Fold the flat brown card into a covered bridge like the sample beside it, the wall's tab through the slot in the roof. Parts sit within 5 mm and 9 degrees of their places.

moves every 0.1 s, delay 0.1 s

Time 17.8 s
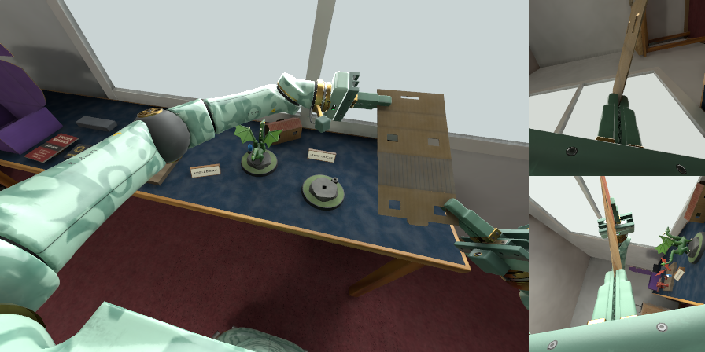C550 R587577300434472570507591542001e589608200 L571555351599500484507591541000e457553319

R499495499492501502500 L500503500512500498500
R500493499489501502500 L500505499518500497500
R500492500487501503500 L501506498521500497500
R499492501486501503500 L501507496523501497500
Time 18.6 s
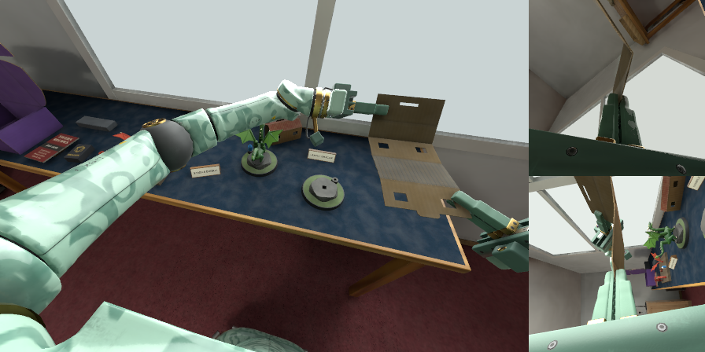C550 R586572300436493577500600509001e597604196 L571560349598501482514557581000e457557318

R500490507484501503500 L498507489526501496500
R499496503487501502500 L499500492521502497500
R499502500490501502500 L500492495516501498500
R499508499491501502500 L500489496514501498500
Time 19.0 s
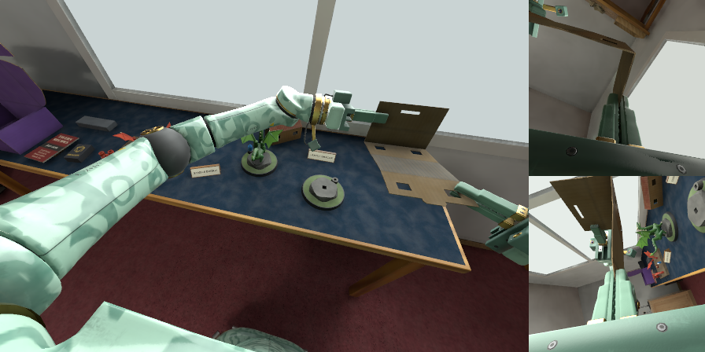C550 R586570303437507577496599488001e606598197 L571561346598502481518527595000e455561317

R499510501489500502500 L499487495517501497500
R499508506486500503500 L499489491522501496500
R500504510483501504500 L498492487527502495500
R501501512481501504500 L498497484529502494500
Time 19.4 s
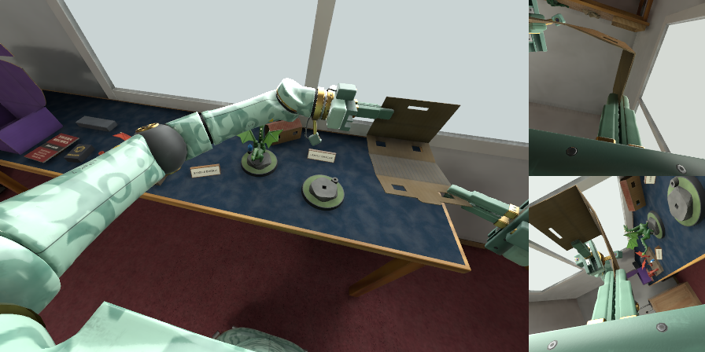C550 R586573304437517575492595471001e610595197 L570557343598502481519499598000e454560317

R502499513481501504500 L497499483529502494500
R502498514481500504500e523479525 L497501482529502494500e493513496
R502496515481500504500e521479528 L497501482529502494500
R502495514481501504500 L497502481529502493500
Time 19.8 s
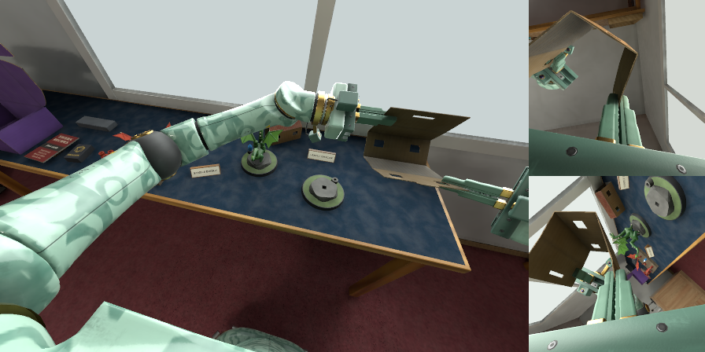C550 R587573310435534568486583446001e620586205 L569557336598503479520456588000e450563317

R501495512481501504500 L496501483529502493500
R500497505482501504500 L498499490528502493500
R499500498482501504500 L500497497528502493500
R498501494483501504500 L501496501526502493500
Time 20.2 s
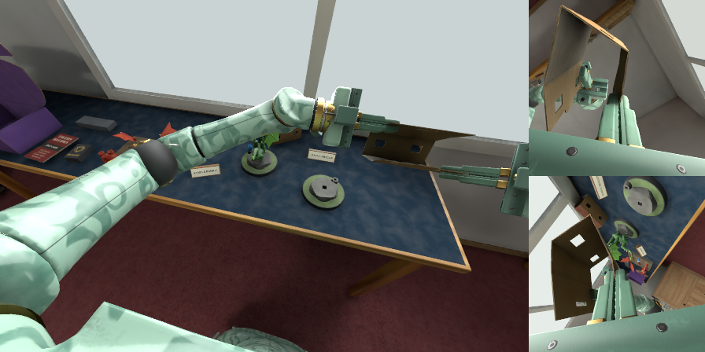C550 R588572313434549557481562424001e628575216 L568557331597502477515420557000e448567315

R497501493483500503500 L501497503525501493500
R497501493484500503500 L501497504525501493500
R497500493484500504500 L501498504525501493500
R497500492484500504500 L502497505525500493500
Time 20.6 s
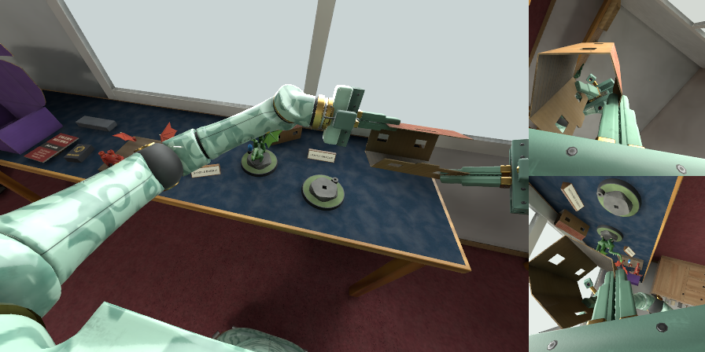C550 R587572310432558545478542412001e630570220 L568556333597502475508403525000e451569314

R497499492484500504500 L501498505524500493500
R497499493484500503500 L501498504524500493500
R498499494484501503500 L501499504525500492500
R498500494483501504500 L501498503526500492500
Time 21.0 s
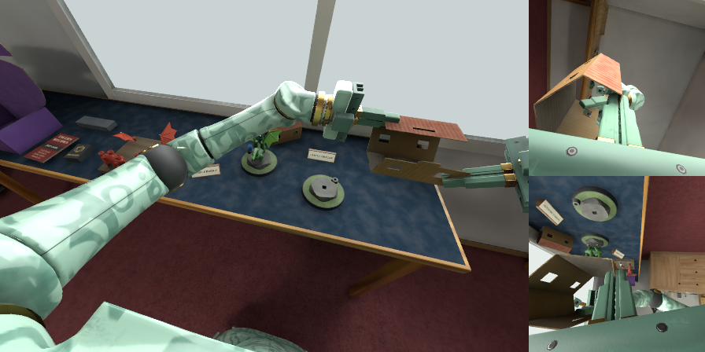C550 R586572308429563531476519405001e631566225 L569556334597501475498401490000e453569314

R498500495483500504500 L500497500525500492500
R499501502488500503500 L498494493518499494500
R501503509 L496493487509499497500
R502502512 L496493484
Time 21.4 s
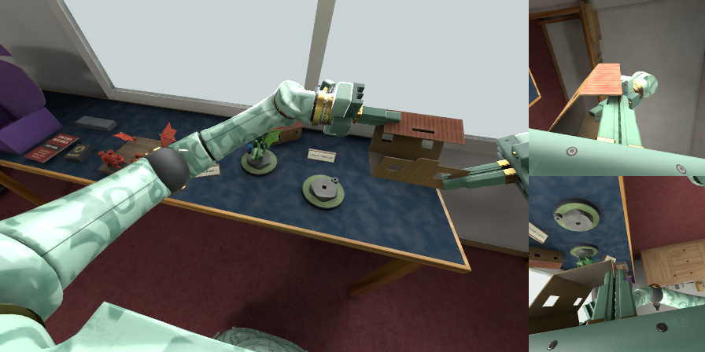C550 R586573308427565520475502403001e631565229 L568554333597500474491407465000e453570313

R503500513 L496496484
R502498513 L496499484498499499500
R502497512501500500500 L496501485497500499500
R501496509 L498501488
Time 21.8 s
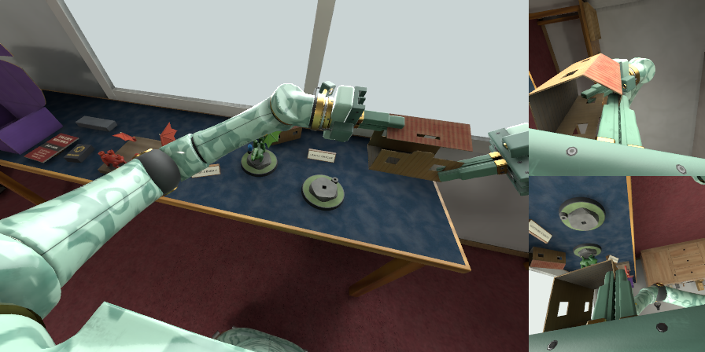C550 R587573313427565520475502403001e630564234 L566553327597500475491407465000e448571313

R501497505 L499501492499500500500
R500498503501501500500
hold
L501499499499500499500
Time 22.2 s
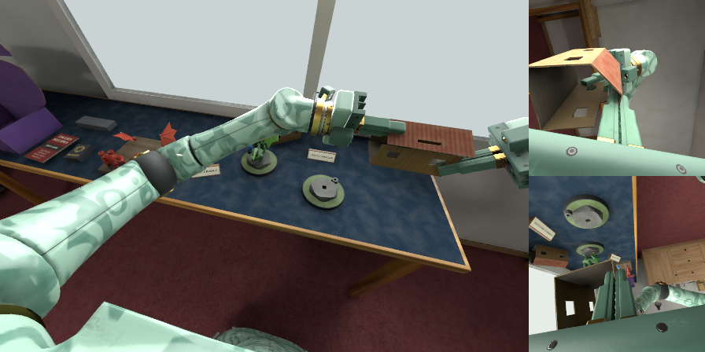C550 R588572315427565521475503403001e629564237 L566554324597501475492406466000e447572313

hold
L501500499
L501501500502499499500
L501503501503499499500
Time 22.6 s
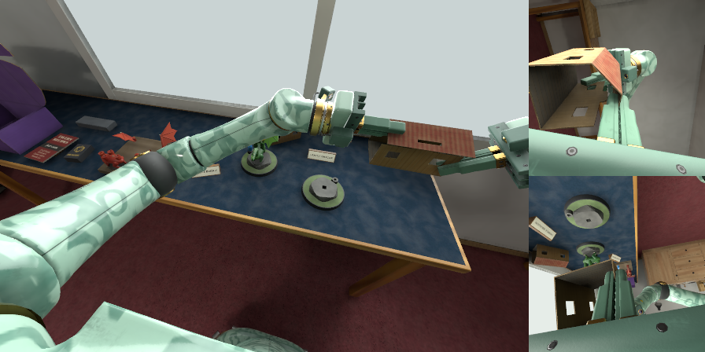C550 R588572315427565521475503403001e629564237 L566554324597500475491406467000e447572313

L501505501504500498500
L501506501505500498500
L501505500507500498500
L501503499508500497500
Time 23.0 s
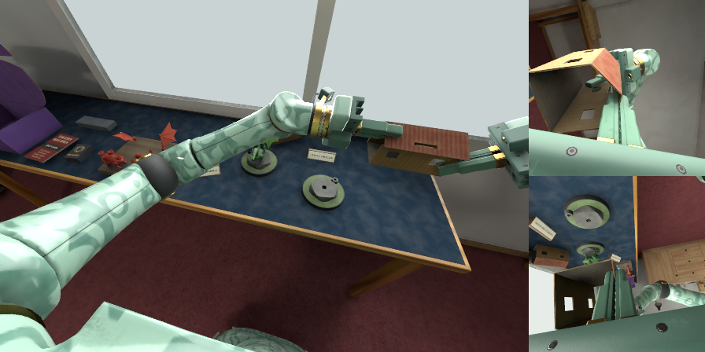C550 R588572315427565521475503403001e629564237 L566556325597500475490409459000e447574312

L500503498509500497500
L500503499509499497500
L501502499506499498500
hold
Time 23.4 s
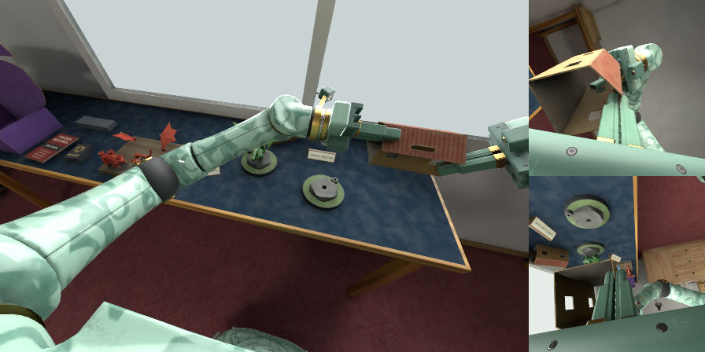C550 R588572315427565521475503403001e629564237 L566558325597500475487415450000e447575312

hold
L501499500500500500517
hold
hold
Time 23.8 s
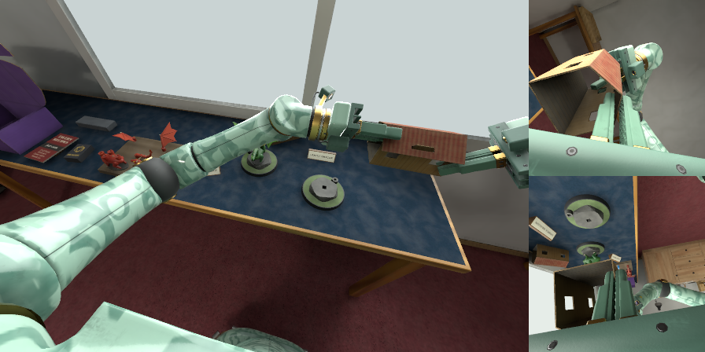C550 R588572315427565521475503403001e629564237 L566557325597500474487415449018e447575312

hold
L498500500
L490500502
R501500498 L480500504500500500510
R506505495500504500500 L468499507
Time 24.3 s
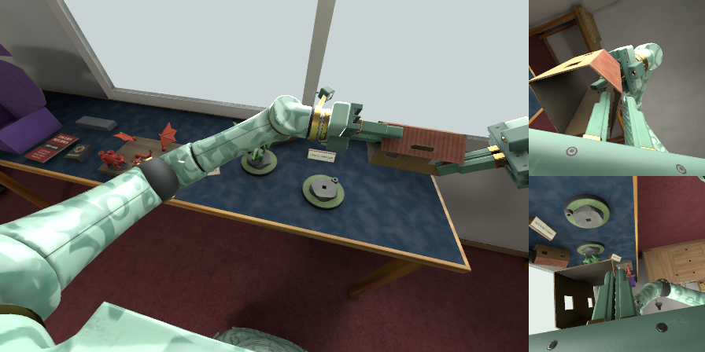C550 R588572315427565521475503403001e629564237 L565558325597500475487415449017e446575311

R512512491500509500500 L460499509500500500508
R518520487500513500500e503512467 L459499510
R520527485499516500500e502512460 L462500508500500500511
R520534486499516500500e501511459 L469499507
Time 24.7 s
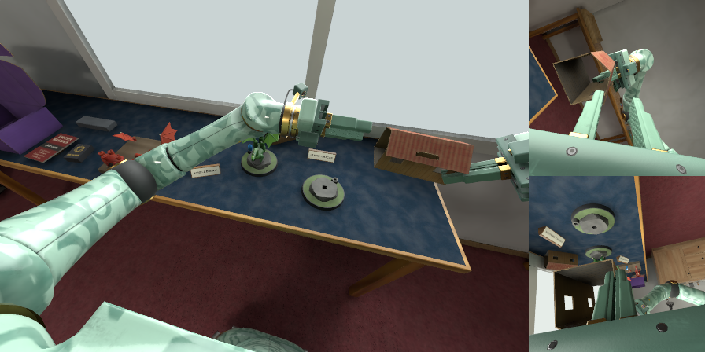C550 R594578311430565531461503408001e631568224 L548558329597500475487415449044e431576310

R518539487499514500500e499510463 L475500506
R515542489499512500500e496512469 L486500503
R512542492499510500500e493513475 L495499501
R510542494500508500500e491514481
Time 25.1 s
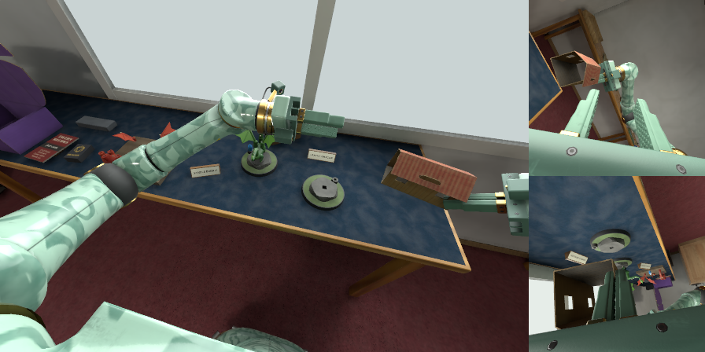C550 R600592307437565542446502416001e630571213 L540558331597500476487415449044e426576309

R508542495500507499500e490515486
R505542496500505499500e490516490
R503541497499504500500e490517494
R503541498499503500500
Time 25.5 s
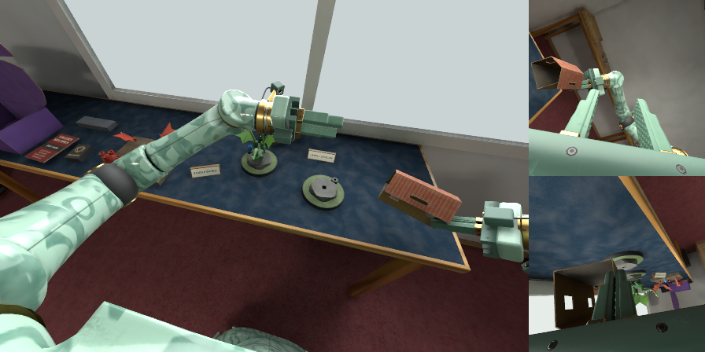C550 R603610305442565548437502422001e626578207 L540558332597500475487415449044e426576309

R502539499500502500500
R501531499
R500521499500501499500
R500510499
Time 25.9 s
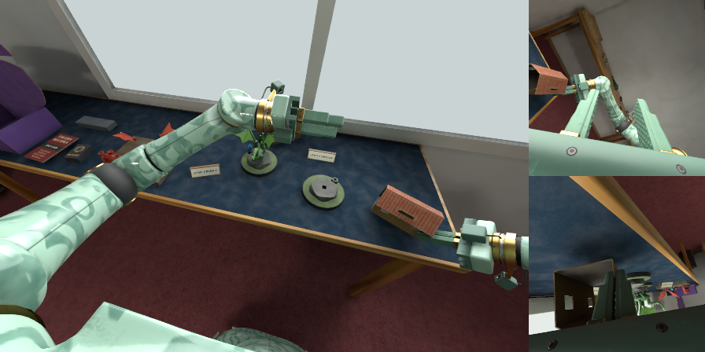C550 R604626304443565550435501424001e622584206 L540557331597500475487415449044e426576309

R500503499
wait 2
R499500500
R499503500
R500505500
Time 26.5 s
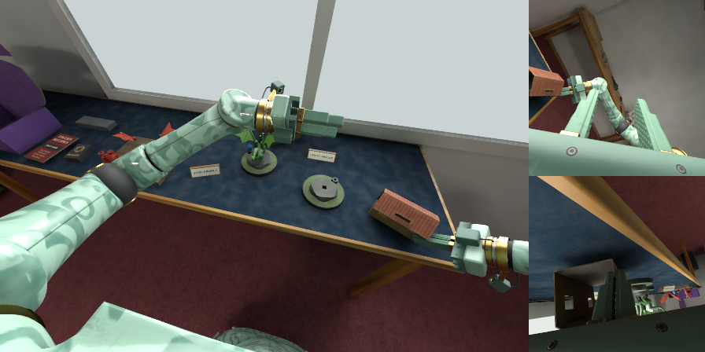C550 R604629304444566550435502424001e621585206 L540558331597500475487415449044e426576309

R500506500
R500505500
R500505499
R500504499
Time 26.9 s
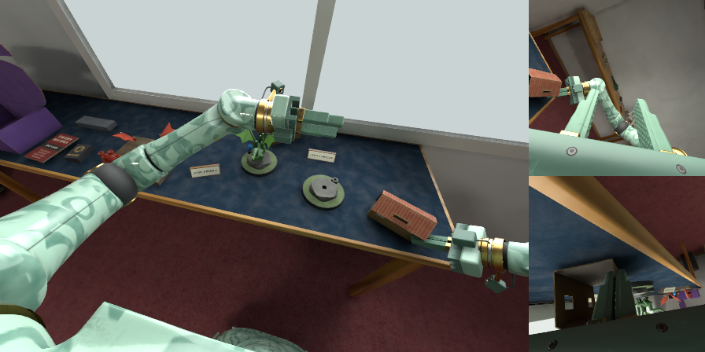C550 R604631304444566550435502424001e621586206 L540558331597500475487415449044e426576309

hold
R500499500
hold
hold
hold
